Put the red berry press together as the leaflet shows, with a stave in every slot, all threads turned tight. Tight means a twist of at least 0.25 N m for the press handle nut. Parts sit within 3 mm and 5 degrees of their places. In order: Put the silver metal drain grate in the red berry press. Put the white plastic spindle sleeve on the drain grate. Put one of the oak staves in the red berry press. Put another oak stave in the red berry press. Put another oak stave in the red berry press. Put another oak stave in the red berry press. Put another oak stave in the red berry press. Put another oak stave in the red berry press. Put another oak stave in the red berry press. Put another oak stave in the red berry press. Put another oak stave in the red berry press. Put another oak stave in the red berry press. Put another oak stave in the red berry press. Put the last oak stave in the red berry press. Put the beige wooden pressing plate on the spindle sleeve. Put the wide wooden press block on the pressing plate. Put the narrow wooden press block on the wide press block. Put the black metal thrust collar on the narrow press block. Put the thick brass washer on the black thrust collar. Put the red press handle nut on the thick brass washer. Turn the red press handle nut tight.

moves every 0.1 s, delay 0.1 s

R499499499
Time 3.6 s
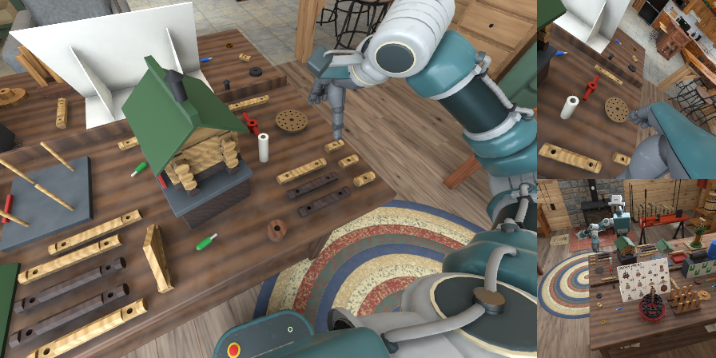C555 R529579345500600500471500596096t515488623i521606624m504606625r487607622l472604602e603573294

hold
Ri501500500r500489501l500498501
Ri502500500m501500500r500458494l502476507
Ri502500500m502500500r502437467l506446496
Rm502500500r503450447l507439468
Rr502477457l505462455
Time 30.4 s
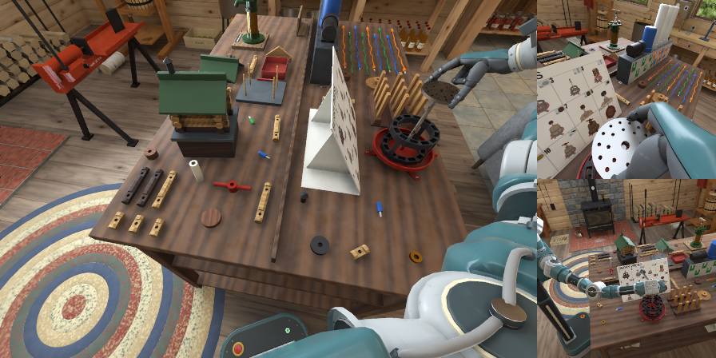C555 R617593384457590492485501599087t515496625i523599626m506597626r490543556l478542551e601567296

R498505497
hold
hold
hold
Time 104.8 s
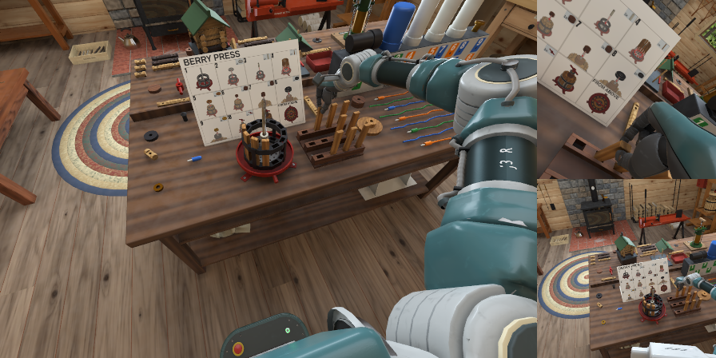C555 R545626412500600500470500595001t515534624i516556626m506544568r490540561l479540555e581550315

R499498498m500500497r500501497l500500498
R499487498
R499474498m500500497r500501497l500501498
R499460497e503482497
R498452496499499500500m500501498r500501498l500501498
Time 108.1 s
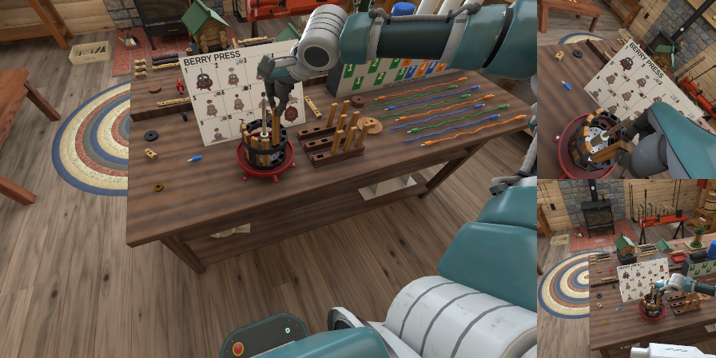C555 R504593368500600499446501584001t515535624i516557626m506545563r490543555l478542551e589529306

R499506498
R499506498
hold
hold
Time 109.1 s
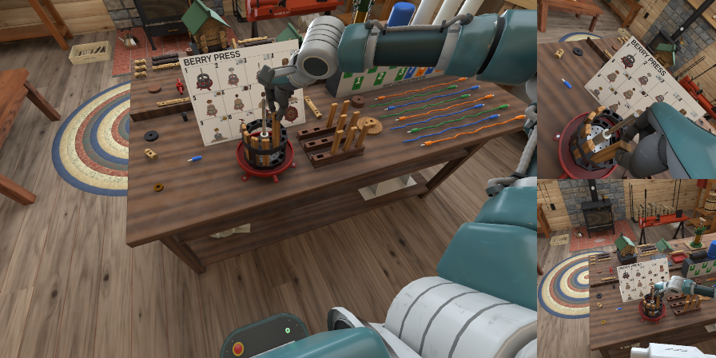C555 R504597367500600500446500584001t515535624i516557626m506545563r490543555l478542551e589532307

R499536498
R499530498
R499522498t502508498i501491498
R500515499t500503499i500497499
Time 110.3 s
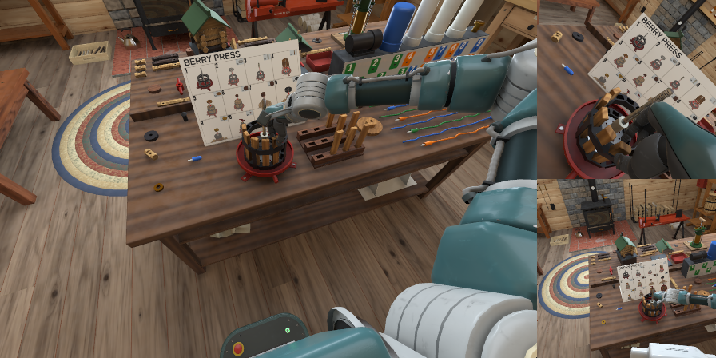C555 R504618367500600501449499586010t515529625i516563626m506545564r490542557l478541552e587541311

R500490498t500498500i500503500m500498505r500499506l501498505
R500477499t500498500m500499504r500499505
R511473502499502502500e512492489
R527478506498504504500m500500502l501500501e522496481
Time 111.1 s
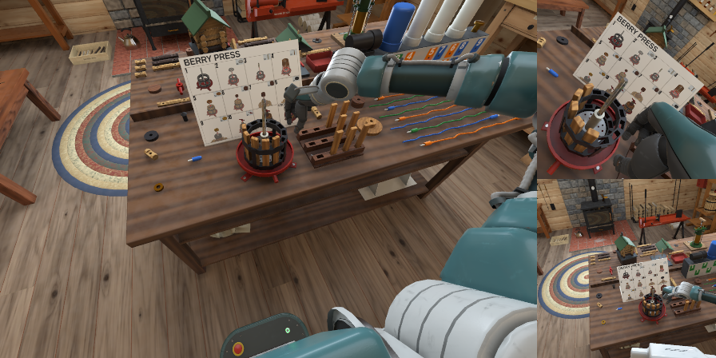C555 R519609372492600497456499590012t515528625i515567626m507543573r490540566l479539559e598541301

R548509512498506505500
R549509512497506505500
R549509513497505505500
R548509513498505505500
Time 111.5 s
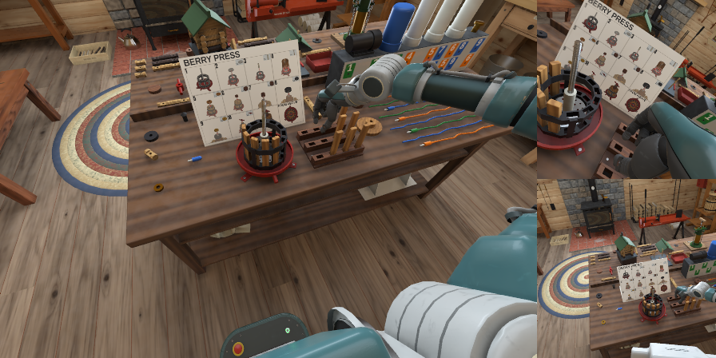C555 R539613377485599494463500593013t515528625i515567626m507543574r490540566l479539559e605547293

R537510510499505504500
R523512505499504503500
R510510501
hold
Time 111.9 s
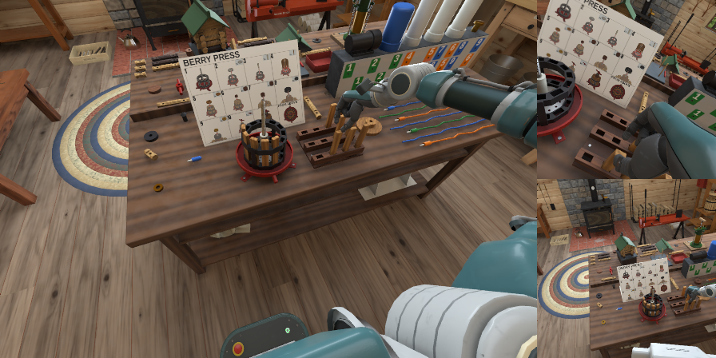C555 R555618382478597493469500595013t515528625i515567626m507543574r490540566l479539559e608550289

R499500499
hold
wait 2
R498499498
hold
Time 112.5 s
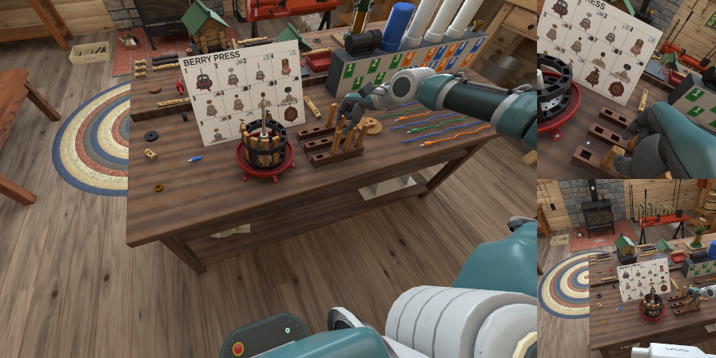C555 R556619382477597493470500595013t515528625i515567626m507543574r490540566l479539559e608551289

hold
R499499498
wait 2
R499506498
R499513499t500503500i500496500
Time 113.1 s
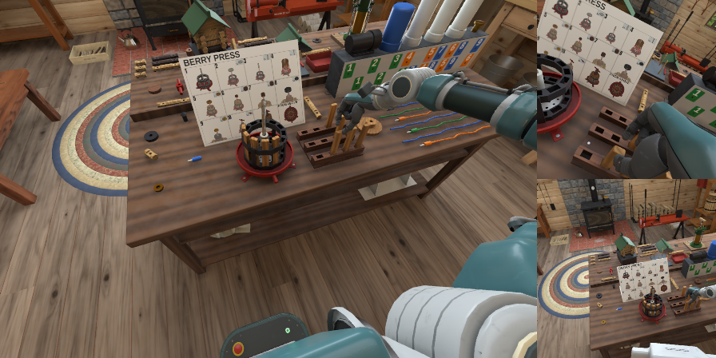C555 R556619382477597493470500595013t515528625i515567626m507543574r490540566l479539559e608551289

R499516499t500506500i500493500
R499514499i500493500
R499508498t500505500i500493500
R499502498500499500500t500505500i501493500
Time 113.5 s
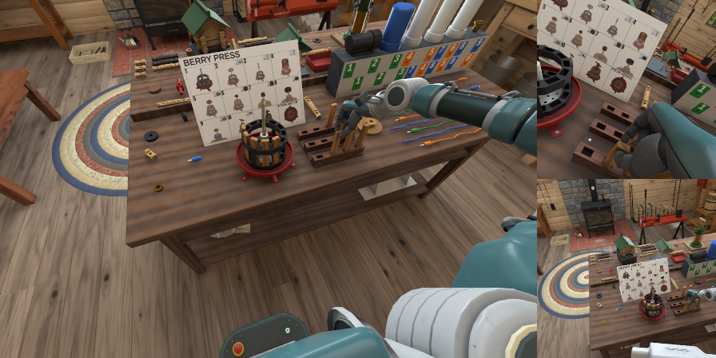C555 R556626382477597492470500595004t515533625i516560626m507543574r490540566l479539559e607552290

Rt500505500i501493500
R499499498500500500500t500504499i501494498
Rt501508497i502491496m500500498r500500498l500500498
Rt501511496i502489495m500500497r500500497
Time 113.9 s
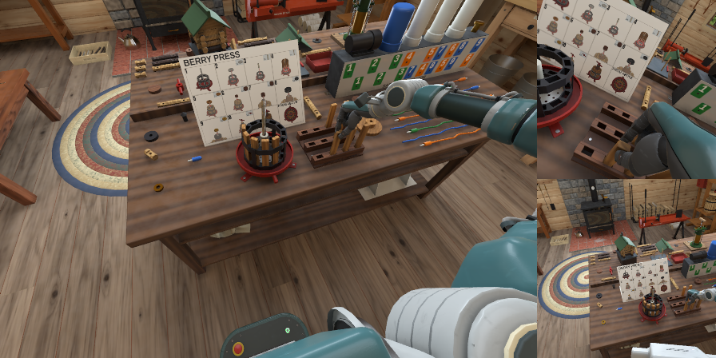C555 R556626382477597492469500595002t515534625i516557627m507543574r490540566l479539559e607552291

Rm500500497l501500497
Rt501512496i501488496m500500497r500500497
Rm500500497r500500497l501501497
Rt501511497m500500497
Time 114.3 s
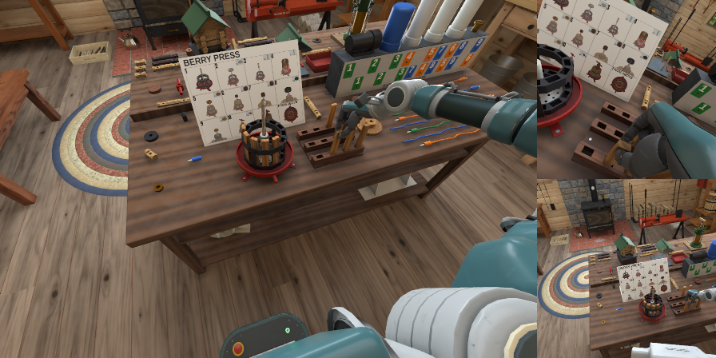C555 R556626382477597492469500595000t515535624i516557626m507544570r490540562l479539556e607552291

R499497499m500500497r500500497l500500498
R499485499m500500497l500500498
R499471498i502488496m500500497r500501497l500500498
R498458498500498500500
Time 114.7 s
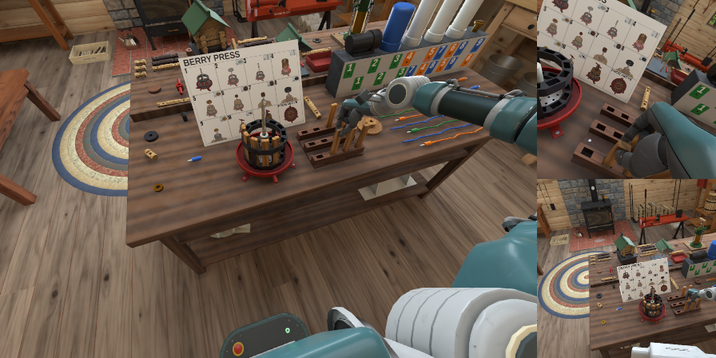C555 R556622382477597492469500595001t515535625i516557626m507544566r490540559l479540553e607552290

R498451498500496500500m500501497r500501498l500501498
R493448500500492500500e498488501
R486450502500489500500
R475455506500487500500r500501499l500501499
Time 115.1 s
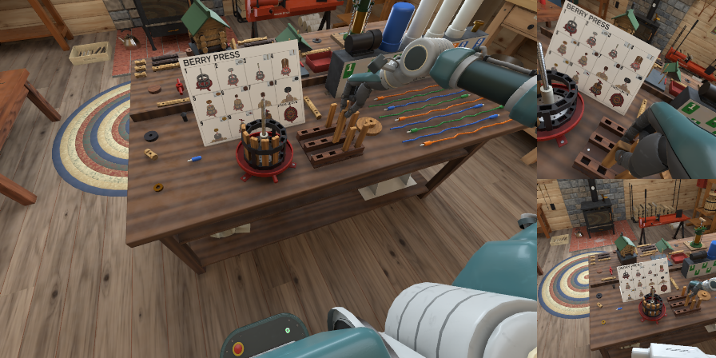C555 R554602382478597491462500592001t515535625i516557626m507545563r490541557l478541551e608549288

R467462508500487500500
R458473510500488500500
R453482511500488500500
R450491511500488500500
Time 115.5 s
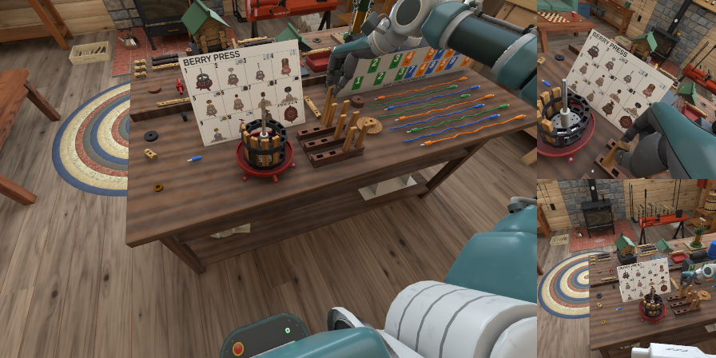C555 R540588386480597487446500584001t515535625i516557626m507545563r490542556l478542550e601543297

R449496512500488500500e466494530
R449499512500488501500e463496530
R449499512500488501500e460499529
R449500511501488500500e457502528
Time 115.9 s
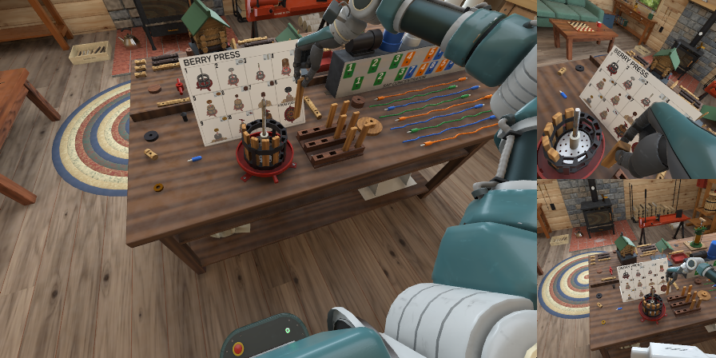C555 R519587391482597483431501573001t515535625i516557626m507545563r490542556l478542550e588540310

R449499509501487500500e454505527
R449499503500488500500e457504521
R449499494500488500500e462503516
R451500484501488500500e472502510
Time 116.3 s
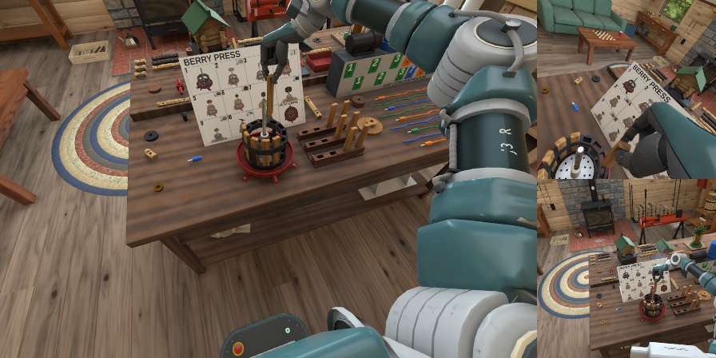C555 R498587395486597480419501559001t515535625i516557626m507545563r490542556l478542550e570541320

R457501477501489500500t502512496r499501500e480501507
R470508480500491500500
R484514488500494500500
R494512495500497501500
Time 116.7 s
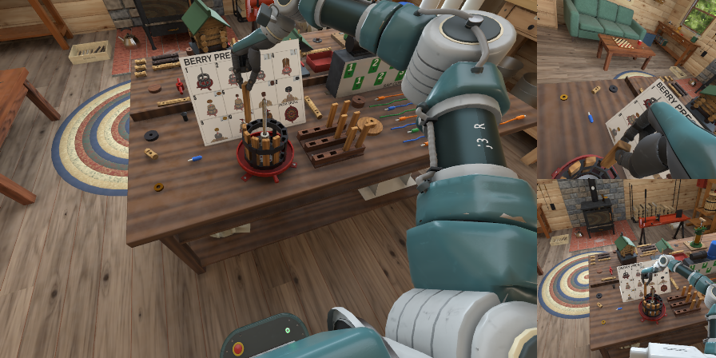C555 R483589388489597478411501546001t515535624i516557626m507545563r490543556l478542550e561541324

hold
hold
R499498498
hold
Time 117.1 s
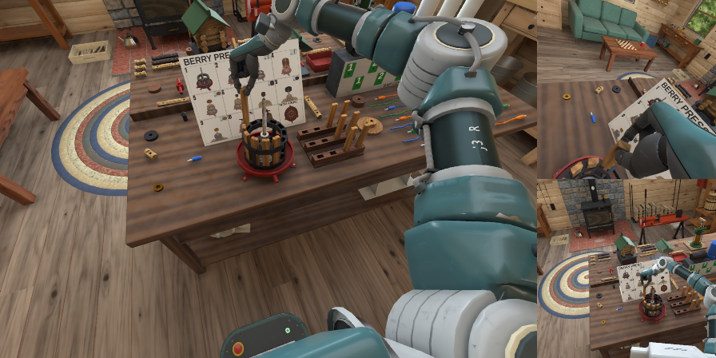C555 R482591387489597478411500545001t515535624i516557626m507545563r490543556l478542550e561543324

R499502499
R500504498
R500506498
R500506498
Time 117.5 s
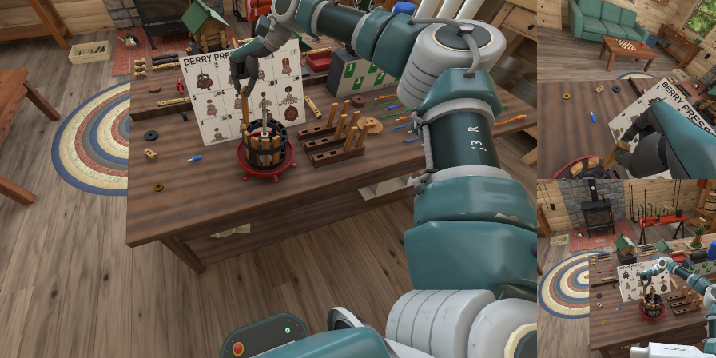C555 R482593387489597478411500545001t515535624i516557626m507545563r490543556l478542550e561543324

R500506498
R500505498
hold
hold
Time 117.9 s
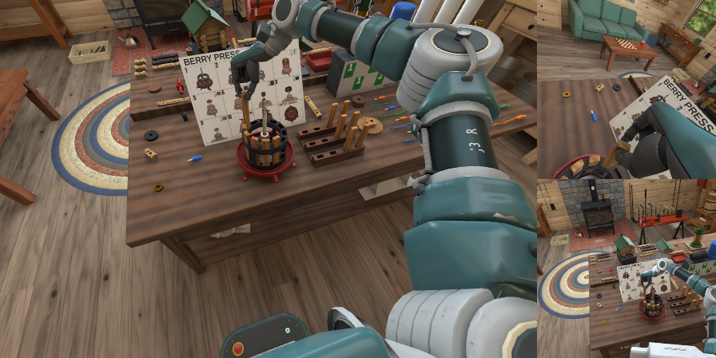C555 R482595387489597478411500545001t515535624i516557626m507545563r490543556l478542550e561545324

R499499499
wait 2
R499513497501501500500
R500527497501502500500
R500537497e500514501
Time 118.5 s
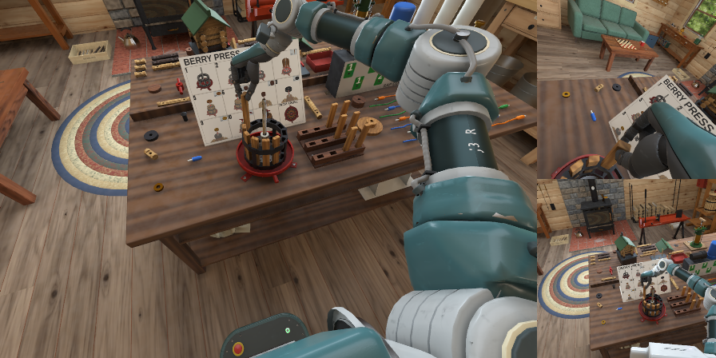C555 R482597387489597479411500546001t515535624i516557626m507545563r490543556l478542550e562546324

R500536499e497516502
R499530498e497515501
R499522499t502509497i502491497
R499515498t501503499i501497499
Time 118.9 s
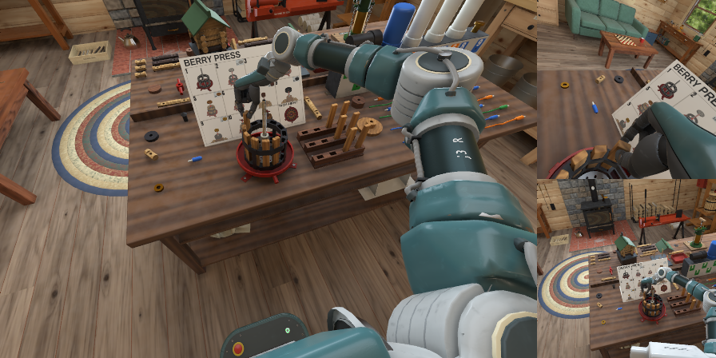C555 R482612387488597479412499547001t515535624i516557626m507545563r490543556l478542550e562552324

R499512498t500499500i500501500
R499506498i499501500
R500502498t500498500i499502500
Rt500498500i500502500
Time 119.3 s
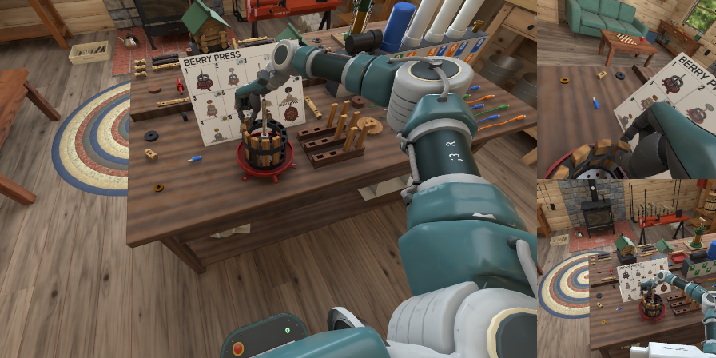C555 R482618387488597479412499547004t515533624i516558626m507545563r490543556l478542550e561555325

Rt500495500i499507499m500500502r500499501l500499501
Rt500496500i499505499r500497503l501497503
Rt500499500m500499507r500498506l500499504
R499493499500501499500t500498500i500503500m500499504l501499503
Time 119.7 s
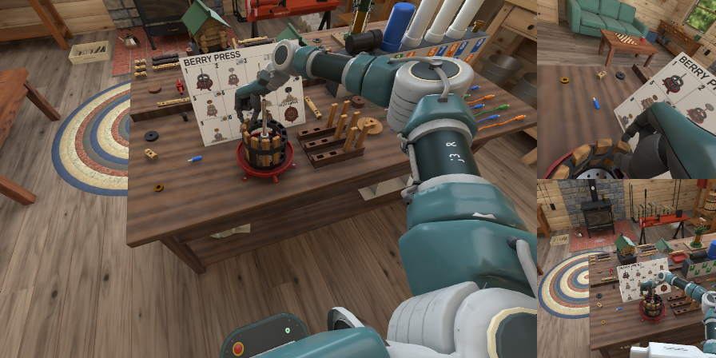C555 R482618387488597479412499547010t515529624i515563625m507545564r490541557l478540552e561555325

R499479499500502499500m499499507l501500505
R502471506501503499500m499500505r500500502
R511475521503507498500m500500505r500500502l500500504
R519488534503509497500r500500502l500500502
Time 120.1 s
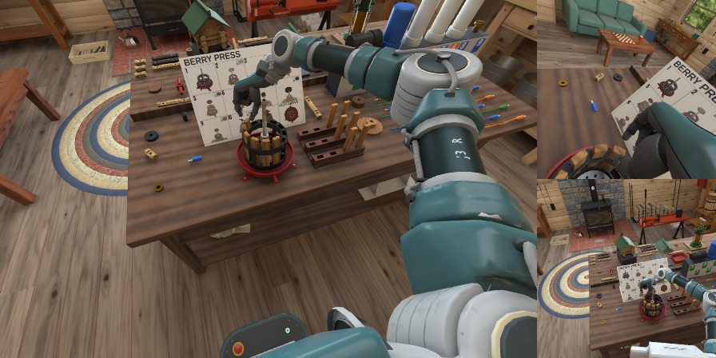C555 R483611388489597480413500549013t515528624i515567625m506543572r490540562l479539557e562552324

R524500542503510497500m500500501r500500502
R530507540503510497500r500500502e481507504
R539508531503510497500e494506501
R547505517503511497500e514501497
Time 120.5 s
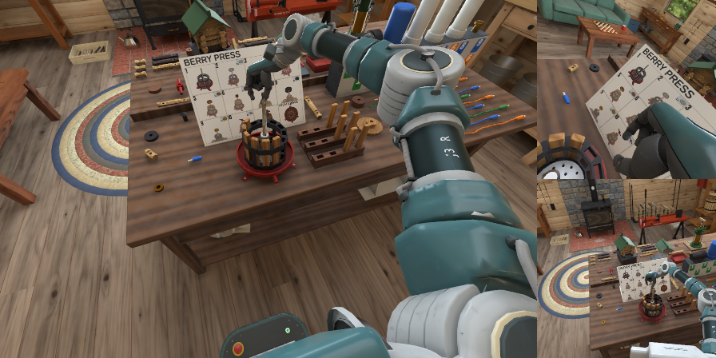C555 R493610404490598485420502560013t515527624i515567625m506543574r490540565l478539559e556552326

R552505503503511497500
R553503494503510497500
R553503490503510497500
R552503490503510496500e538492482
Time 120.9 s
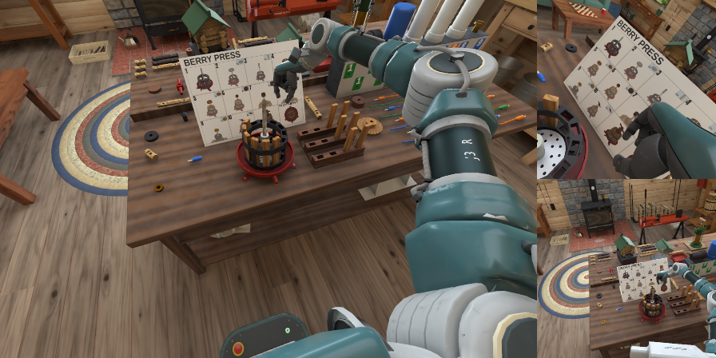C555 R514612408492599490431502572013t515527624i515567625m506543574r490540566l478539559e568551322

R552503489503510496500
R552502489503510497500
R553503489502510497500
R553503490502510497500
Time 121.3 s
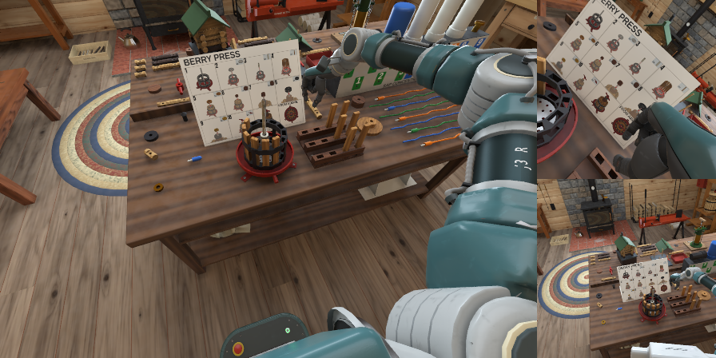C555 R536614405496600495442502581013t515527624i515567625m506543574r490540566l478539559e584548313

R552503489503510497500e526499479
R545506490503509497500e521499481
R531509493502507498500
R516510496501504498500
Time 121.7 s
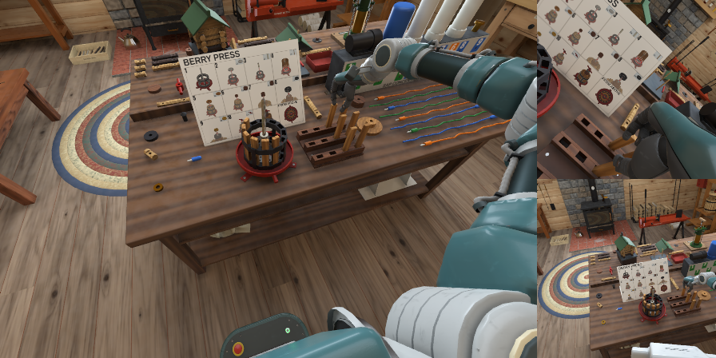C555 R558615401499600499454500589013t515527624i515567625m506543574r490540566l478539559e595547304

R506506497
hold
R499499498
hold
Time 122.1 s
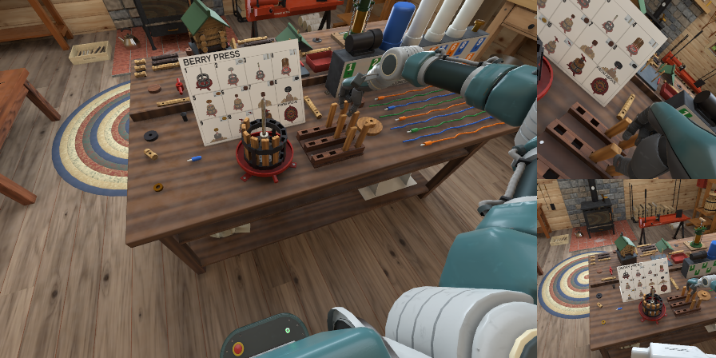C555 R563618401501600500457500591013t515527624i515567625m506543574r490540566l478539559e597548302

R498502499
R497510499500501500500
R497515499t500505500i500495500
R499516498
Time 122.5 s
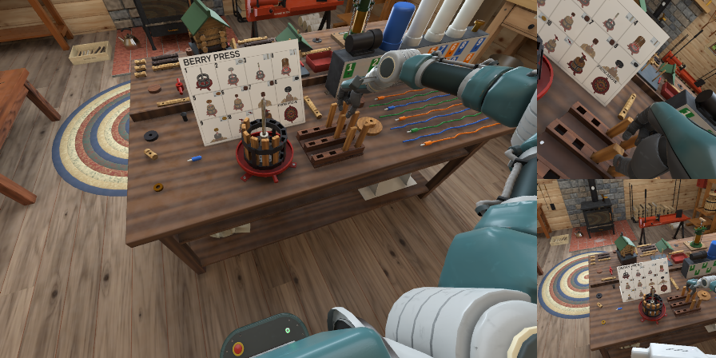C555 R562621401501600500458500591013t515527624i515567625m506543574r490540566l478539559e597549303

R499511498500500501500t500505500i500495500
R500505498t500505500i501494500
R499500499500500500500t500505500i501495500
Rt500505500i501494500
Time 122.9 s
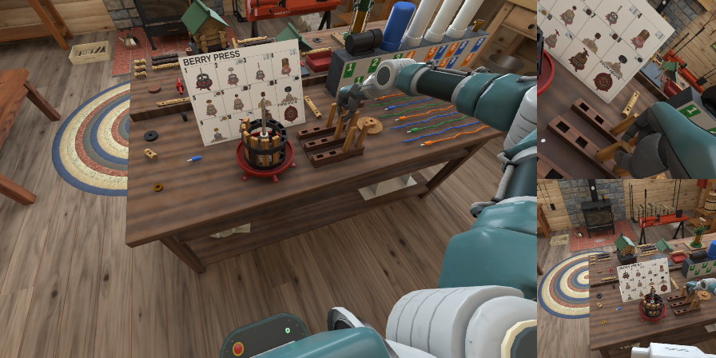C555 R562625401500600500458500591003t515534625i516560626m506543574r490540566l478539559e596551304

Rt500502499i500497499
Rt501506497i501493497m500500499r500500499l500500499
Rt501510496i501490496m500500497r500500497l501500497
hold
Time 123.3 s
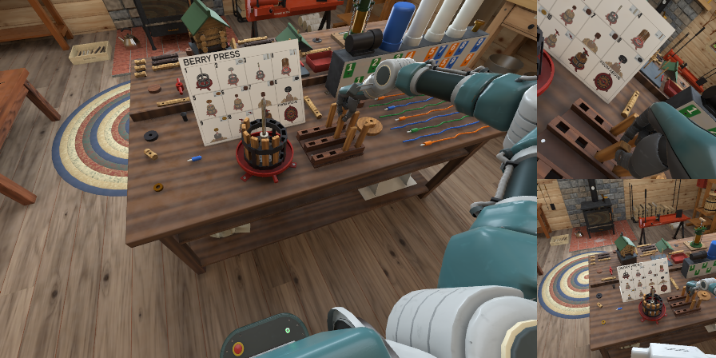C555 R562625401500600500458501591001t515535624i516558625m506543573r490540565l478539559e596551304

Rm500500497r500500497
Rm500500497r500500497l501500498
Rm500500497l500500498
R499492498m500500497r500500497l500500498
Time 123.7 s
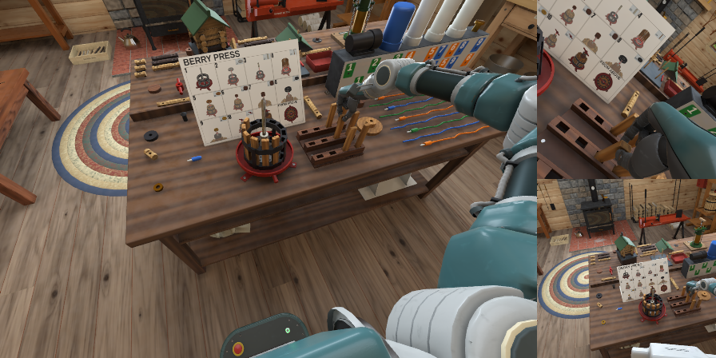C555 R562625401500600500458501591001t515535624i516557625m506544570r490540561l479539555e596551304

R499478498m500500497r500501497l500500498
R495465496500499500500
R486459491500496500500m500500497r500501498l500501498e504485494
R475462485500492500500e503485495
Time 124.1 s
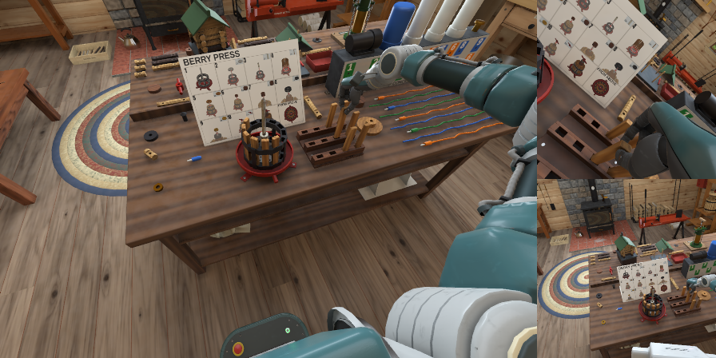C555 R561616400500600500457500590001t515535624i516557625m506544566r490541558l479540553e597548302

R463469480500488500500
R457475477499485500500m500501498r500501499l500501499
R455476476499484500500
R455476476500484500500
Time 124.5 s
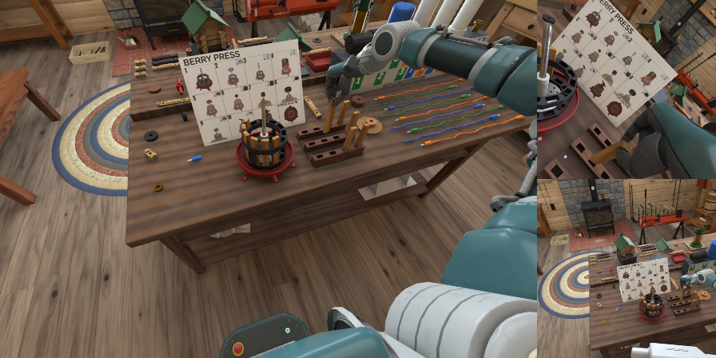C555 R546603393501600499442501581001t515535624i516557625m506545564r490542557l478541552e598544301

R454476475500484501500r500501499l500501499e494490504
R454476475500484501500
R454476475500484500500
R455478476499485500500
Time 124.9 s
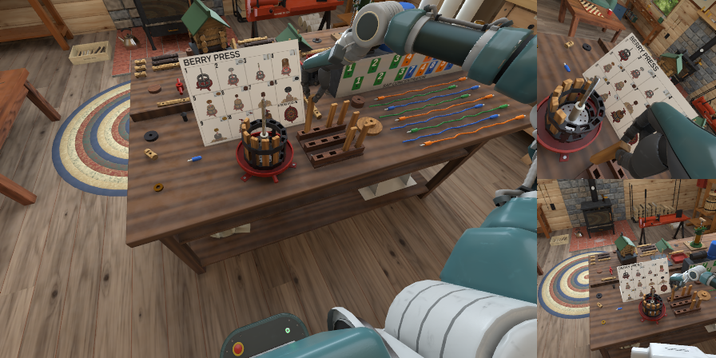C555 R527593383500600500424500566000t515538623i516555624m507545563r490543556l478542551e596540302

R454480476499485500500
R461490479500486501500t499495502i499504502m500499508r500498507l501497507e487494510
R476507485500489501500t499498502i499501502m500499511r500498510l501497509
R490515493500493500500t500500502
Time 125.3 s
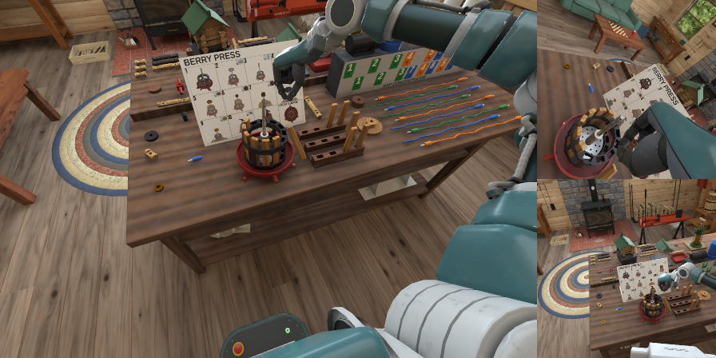C555 R510588374500600500412500548000t515539623i516554625m507544567r490541560l478540554e591537306

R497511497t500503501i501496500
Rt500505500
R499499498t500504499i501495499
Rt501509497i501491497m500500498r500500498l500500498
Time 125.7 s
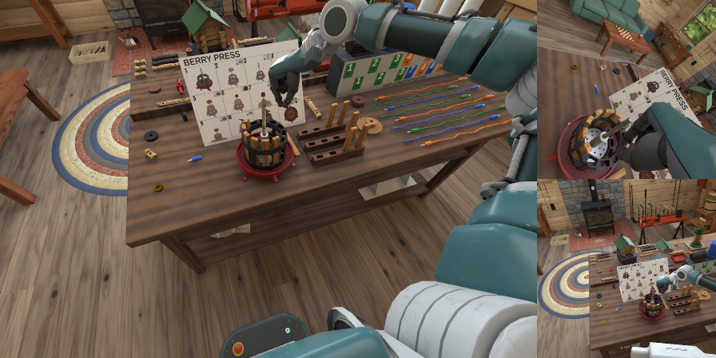C555 R509592373500600499410501545000t515540625i517553626m507544574r490541566l479539560e590538308

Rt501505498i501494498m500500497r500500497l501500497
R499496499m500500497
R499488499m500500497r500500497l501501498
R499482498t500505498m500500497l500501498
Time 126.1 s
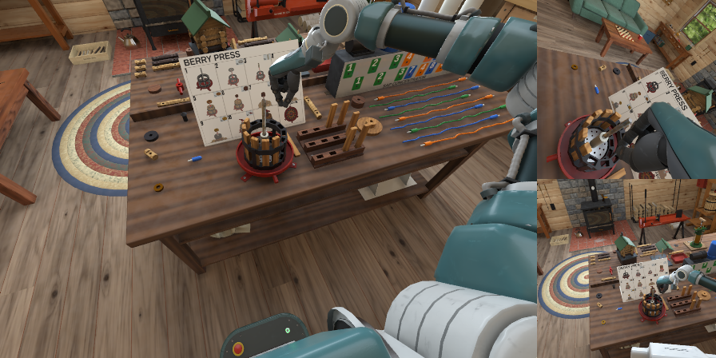C555 R509591373500600499411501545000t515540624i517552626m507544571r490541563l479539557e590538307

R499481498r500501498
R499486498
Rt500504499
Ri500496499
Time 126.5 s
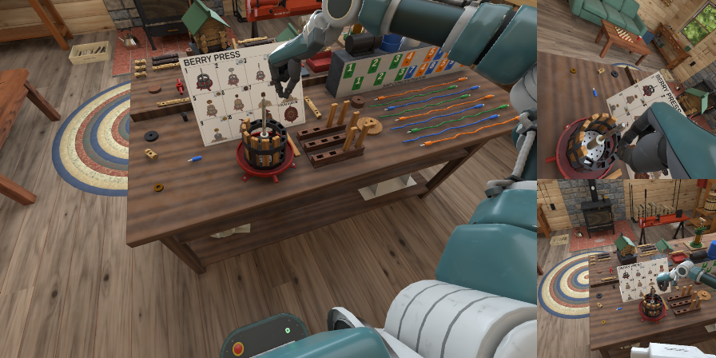C555 R509584373500600499411501545000t515540624i517551626m507544568r490541561l479540555e590536307

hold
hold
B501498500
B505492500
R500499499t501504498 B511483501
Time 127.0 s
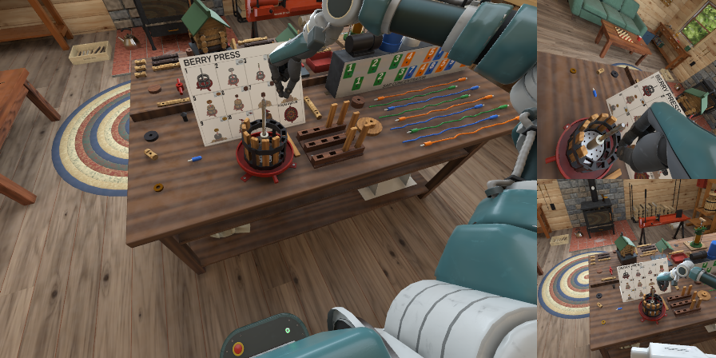C555 R509584373500600499411501545000t515540624i517551626m507544568r490541561l479540555e590536307

B517472502
B522464503
Ri501497499 B526458503
B529454502
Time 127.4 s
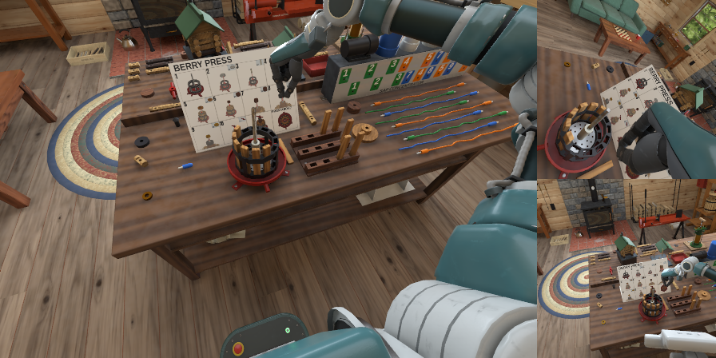C555 R509585374500600499411501545000t515540624i517551625m507544568r490541561l479540555e589536306

B530453502
B529454503
B526457503
B523462503
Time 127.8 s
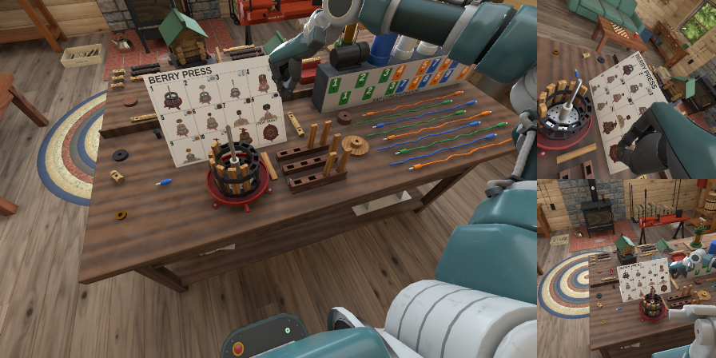C555 R509585373500600499411501545000t515539624i517550625m507544568r490541561l479540555e588536305

Rt500504498i500499499 B519470502
B514479501
B508488501
hold
